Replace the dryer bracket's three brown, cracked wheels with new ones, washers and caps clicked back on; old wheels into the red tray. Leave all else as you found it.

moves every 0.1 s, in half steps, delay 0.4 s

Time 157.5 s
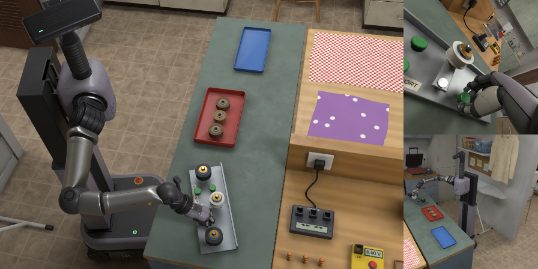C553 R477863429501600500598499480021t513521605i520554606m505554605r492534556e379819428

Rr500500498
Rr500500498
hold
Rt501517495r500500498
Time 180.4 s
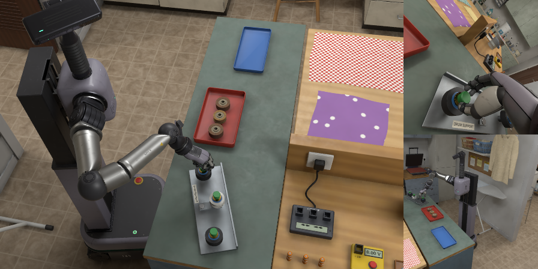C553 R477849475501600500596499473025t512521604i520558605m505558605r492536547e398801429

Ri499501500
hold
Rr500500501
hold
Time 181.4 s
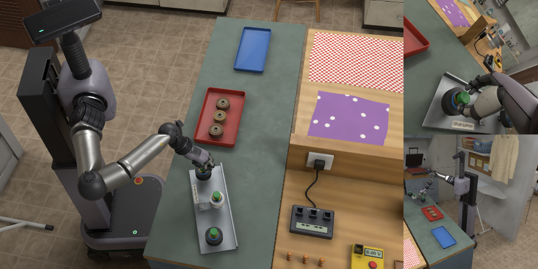C553 R477849475500600500596500473030t513519604i520561605m506561605r492534555e398801429

R459414511499500502500
R462436510
R473462507
hold
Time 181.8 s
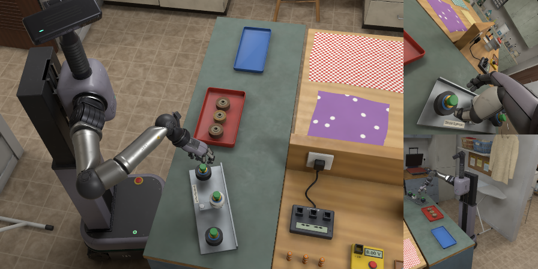C553 R475835475501600500596499473049t512509604i520570605m506570605r492534555e398799430

R495492503
hold
hold
hold
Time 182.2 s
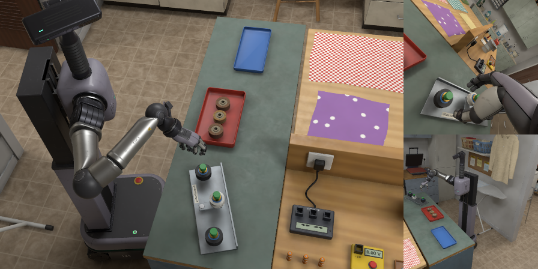C553 R470825477500600500596500473050t512508604i520570605m506571605r492534555e396798429

hold
hold
hold
hold
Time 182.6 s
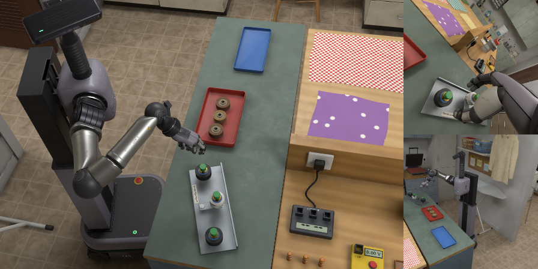C553 R469825477500600500596500473050t512508604i520570605m506571605r492534555e395798429

hold
hold
hold
hold
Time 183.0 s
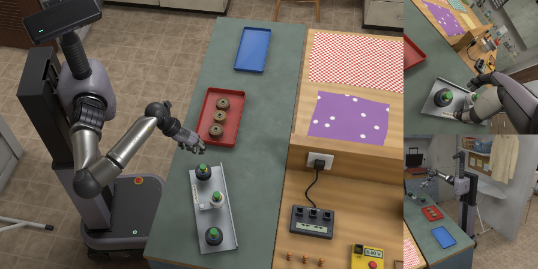C553 R469825477500600500596500473050t512508604i520570605m506571605r492534555e395798429

hold
hold
hold
hold
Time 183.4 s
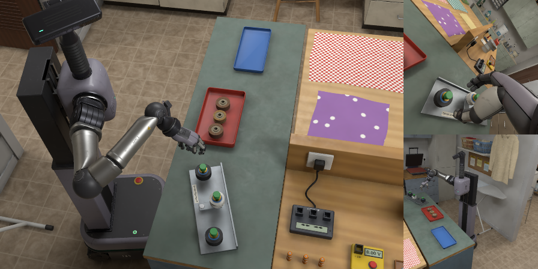C553 R469825477500600500596500473050t512508604i520570605m506571605r492534555e395798429

done
